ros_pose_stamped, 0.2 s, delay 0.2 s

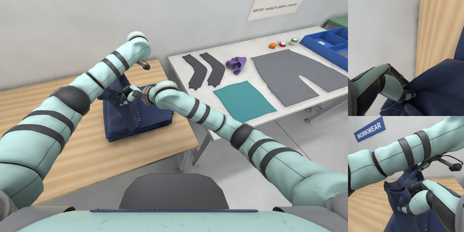R 416 201 1029, -26 80 -53, 95 32 2, 3, tips 13 30 105, 21 46 104, 3 44 108. L 616 275 1028, -26 69 -67, -94 -35 0, 4, tips 14 -24 105, 16 -40 105, 4 -41 106. Base. Head 0 53. Camera 107 1 1408, 54 0 -84, 0 -100 0
right_pose: {position: {x: 0.4160, y: 0.2009, z: 1.0290}, orientation: {x: -0.506, y: -0.715, z: -0.287, w: 0.388}}
right_gripper: {position: 0.0025}
right_thumb: {thumb_x: 0.0134, thumb_y: 0.0299, thumb_z: 0.1050}
right_index: {index_x: 0.0209, index_y: 0.0460, index_z: 0.1041}
right_middle: {middle_x: 0.0031, middle_y: 0.0441, middle_z: 0.1076}
left_pose: {position: {x: 0.6159, y: 0.2755, z: 1.0280}, orientation: {x: -0.751, y: 0.522, z: 0.332, w: 0.229}}
left_gripper: {position: 0.0041}
left_thumb: {thumb_x: 0.0135, thumb_y: -0.0241, thumb_z: 0.1052}
left_index: {index_x: 0.0158, index_y: -0.0404, index_z: 0.1048}
left_middle: {middle_x: 0.0044, middle_y: -0.0412, middle_z: 0.1058}
base: {forward: 0.0000, left: 0.0000, turn_left: 0.000}
head: {pan: 0.000, tilt: 0.920}

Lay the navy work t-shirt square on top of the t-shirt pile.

right_pose: {position: {x: 0.4147, y: 0.2011, z: 1.0099}, orientation: {x: -0.506, y: -0.714, z: -0.287, w: 0.389}}
right_gripper: {position: 0.0001}
right_thumb: {thumb_x: 0.0165, thumb_y: 0.0629, thumb_z: 0.0879}
right_index: {index_x: 0.0163, index_y: 0.0308, index_z: 0.0964}
right_middle: {middle_x: 0.0044, middle_y: 0.0285, middle_z: 0.0990}
left_pose: {position: {x: 0.6152, y: 0.2751, z: 1.0106}, orientation: {x: -0.751, y: 0.522, z: 0.333, w: 0.229}}
left_gripper: {position: 0.0000}
left_thumb: {thumb_x: 0.0145, thumb_y: -0.0422, thumb_z: 0.0999}
left_index: {index_x: 0.0162, index_y: -0.0286, index_z: 0.0997}
left_middle: {middle_x: 0.0040, middle_y: -0.0350, middle_z: 0.1025}
base: {forward: 0.0000, left: -0.0001, turn_left: 0.000}
